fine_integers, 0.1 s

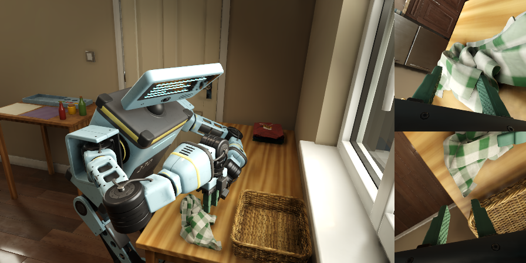R 449 -158 944, 0 -1 -100, 16 99 -1, 35. L 378 -29 823, -15 -89 -43, -27 46 -85, 56. Base. Camera 731 -885 1508, -39 84 -37, 90 43 3
44886,-15836,94369,2451,31305,-81,3485,37786,-2918,82262,2186,-24387,14872,5575,0,0,0

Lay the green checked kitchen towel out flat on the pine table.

44869,-15850,94376,2451,31305,-78,3485,37631,-3449,82256,2178,-24392,14876,5575,5,16,1
